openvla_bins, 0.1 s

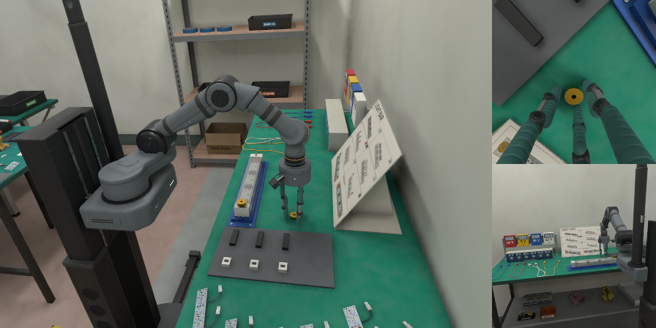R 163 166 1122, 7 87 49, -98 -2 18, 42. Base. Camera 734, -7 -87 -50

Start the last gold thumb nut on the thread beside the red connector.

128 128 128 129 128 128 85 128 128 128
